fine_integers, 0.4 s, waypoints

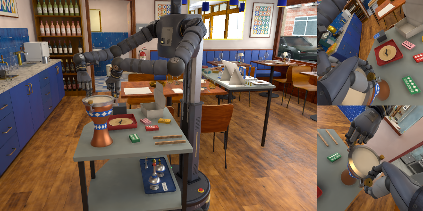R 624 -93 296, 0 0 -100, 5 100 0, 21, tips 15 28 124, 23 64 125, 6 64 125, -10 42 57, -22 42 52. L 494 30 296, 0 1 -100, 7 100 1, 20, tips 16 -29 124, 24 -64 125, 6 -66 125, -10 -41 57, -22 -41 52. Base. Camera 1029 1344 666, -51 -81 -30, -85 53 0
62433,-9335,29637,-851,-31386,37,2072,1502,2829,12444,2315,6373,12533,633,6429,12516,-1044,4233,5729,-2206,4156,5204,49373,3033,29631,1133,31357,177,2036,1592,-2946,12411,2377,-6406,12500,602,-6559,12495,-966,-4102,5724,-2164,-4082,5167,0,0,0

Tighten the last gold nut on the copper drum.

62468,-9335,29611,-834,-31372,27,635,1516,3270,12345,2324,6124,12439,633,6227,12417,-1040,4273,5737,-2134,4107,5274,49552,2926,29577,3424,31188,44,2627,1565,-2574,12432,2414,-6758,12502,604,-6930,12498,-968,-4094,5847,-2163,-4079,5278,5,1,-3
